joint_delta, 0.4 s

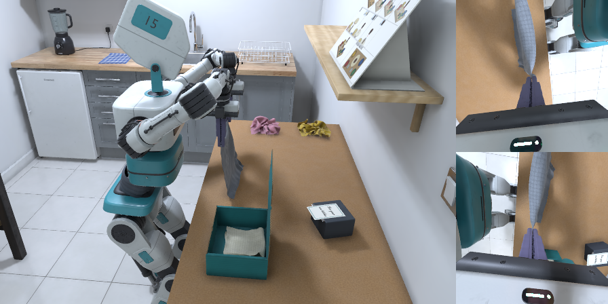R joints 129 21 -97 113 126 -84 -1, 312 -35 1042, 0 0 -100, 100 -2 0, 3. L joints 121 55 -88 126 120 -101 -17, 316 206 1043, 0 0 -100, -100 2 0, 3. Torso joints 311. Base. Camera 458 -1298 1673, -8 88 -47, 100 10 0

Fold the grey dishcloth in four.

R536511542504553462509497 L546494539503574468543498 B500500500
